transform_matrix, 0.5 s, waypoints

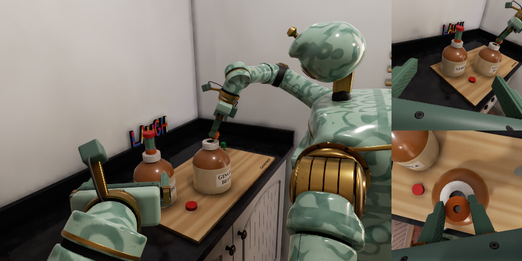R 456 -103 1142, 38 14 -91, 34 -94 0, 34. L 365 390 1224, 60 -77 -19, -79 -60 -6, 110. Base. Camera 49 667 1450, 50 -80 -33, -86 -51 -6
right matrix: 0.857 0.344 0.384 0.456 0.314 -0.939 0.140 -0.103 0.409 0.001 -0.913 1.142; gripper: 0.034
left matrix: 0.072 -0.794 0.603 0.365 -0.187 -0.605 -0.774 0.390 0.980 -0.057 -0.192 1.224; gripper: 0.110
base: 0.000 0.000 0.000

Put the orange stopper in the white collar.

right matrix: 0.885 0.344 0.313 0.474 0.327 -0.939 0.110 -0.095 0.331 0.005 -0.944 1.129; gripper: 0.000
left matrix: 0.072 -0.795 0.603 0.365 -0.187 -0.604 -0.774 0.390 0.980 -0.057 -0.192 1.224
